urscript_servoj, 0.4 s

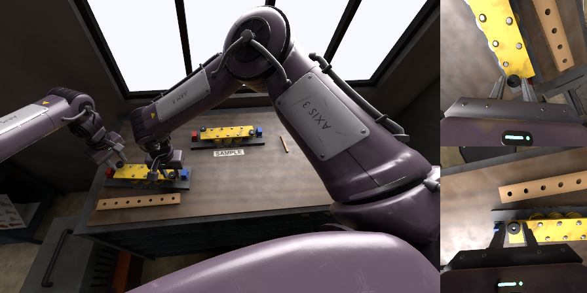R joints 109 -8 -134 82 -45 24 -159, 485 42 86, 0 0 -100, 32 95 0, 35. L joints 89 28 -105 61 -75 6 164, 597 225 86, 0 0 -100, -64 77 0, 35. Torso joints 834. Base. Camera 129 -22 658, 58 -20 -79, -32 -95 0
servoj([1.9043, -0.1416, -2.3401, 1.4262, -0.7933, 0.4257, -2.7799]) # right
rq_move(174) # right
servoj([1.5449, 0.4881, -1.8382, 1.0708, -1.3116, 0.1100, 2.8660]) # left
rq_move(174) # left
set_torso([0.834])
set_base([0.000, 0.000, 0.0000])

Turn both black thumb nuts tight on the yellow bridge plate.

servoj([1.9031, -0.1451, -2.3403, 1.4217, -0.7953, 0.4287, -2.7795]) # right
rq_move(255) # right
servoj([1.5444, 0.4885, -1.8376, 1.0709, -1.3115, 0.1107, 2.8628]) # left
rq_move(255) # left
set_base([0.000, 0.000, -0.0002])
